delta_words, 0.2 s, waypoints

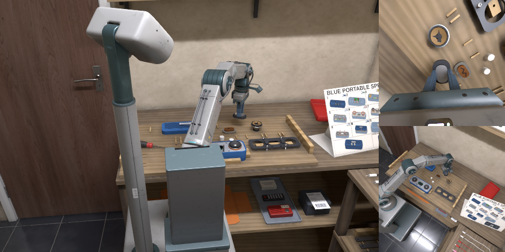R 236 721 1399, 0 100 1, -44 1 -90, 27. Base. Camera 820, -1 49 87, 100 2 0

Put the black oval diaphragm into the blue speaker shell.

R left 22 up 16 near 43 ccw 6 close 26
